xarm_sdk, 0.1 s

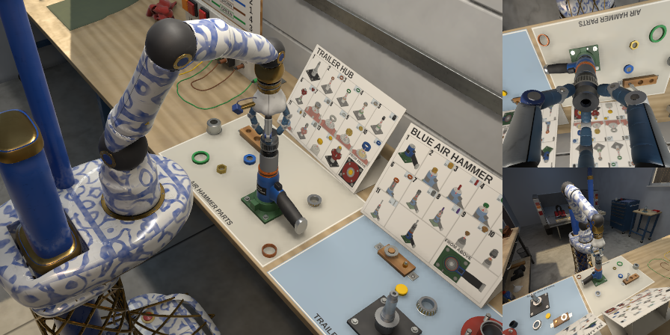R 438 -66 275, 3 1 -100, 63 77 2, 40, tips 0 -27 146, 23 14 146, -25 14 147. Base. Camera -284 -983 1231, 43 59 -68, 81 -58 0
arm.set_servo_cartesian([438.4, -65.7, 275.0, 178.7, 1.1, 140.7])
arm.set_gripper_position(238)
arm.move_thumb(0.0, -27.4, 145.8)
arm.move_index(23.2, 14.0, 146.4)
arm.move_middle(-25.5, 14.3, 146.9)
base.move(0.0, 0.0, 0.0)

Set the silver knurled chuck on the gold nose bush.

arm.set_servo_cartesian([438.4, -65.5, 275.7, 179.2, 1.5, 167.7])
arm.set_gripper_position(267)
arm.move_thumb(0.0, -28.8, 145.8)
arm.move_index(25.0, 15.0, 146.4)
arm.move_middle(-27.5, 15.3, 145.9)
base.move(0.0, -0.2, 0.0)
